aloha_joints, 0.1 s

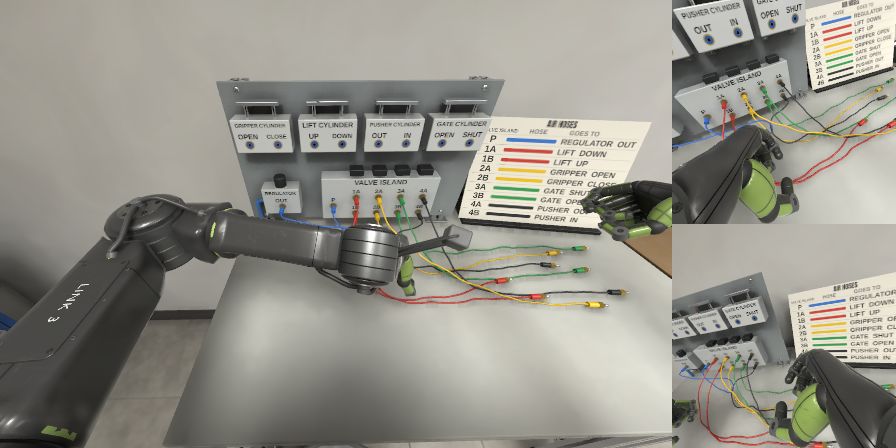R joints 124 101 -103 97 -55 63 -159, 413 -441 1085, 15 77 -62, 98 -18 1, 15, tips 17 25 106, 17 68 107, 6 43 74, -10 40 66, -21 39 59. L joints 89 8 -87 114 -132 79 -69, 393 -153 962, -4 -42 -91, -99 11 0, 15, tips 17 -25 106, 17 -68 108, 7 -43 74, -10 -40 66, -21 -39 60. Torso joints 366. Base. Camera 106 -5 1344, 76 -1 -65, -2 -100 0
[1.554, 0.139, -1.524, 1.983, -2.296, 1.371, -1.197, 0.16, 0.017, -0.025, 0.106, 0.017, -0.068, 0.108, 0.007, -0.043, 0.074, -0.010, -0.040, 0.066, -0.021, -0.039, 0.060, 2.160, 1.771, -1.804, 1.686, -0.966, 1.100, -2.773, 0.16, 0.017, 0.025, 0.106, 0.017, 0.068, 0.107, 0.006, 0.043, 0.074, -0.010, 0.040, 0.066, -0.021, 0.039, 0.059, 0.366, 0.000, 0.000, 0.000]

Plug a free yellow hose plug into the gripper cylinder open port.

[1.551, -0.025, -1.559, 1.891, -2.311, 1.412, -1.159, 0.16, 0.017, -0.025, 0.106, 0.017, -0.069, 0.108, 0.007, -0.043, 0.074, -0.010, -0.040, 0.065, -0.021, -0.039, 0.060, 2.160, 1.770, -1.803, 1.688, -0.967, 1.099, -2.770, 0.16, 0.017, 0.026, 0.106, 0.017, 0.068, 0.107, 0.007, 0.043, 0.075, -0.010, 0.040, 0.066, -0.021, 0.039, 0.059, 0.366, 0.000, 0.000, 0.000]
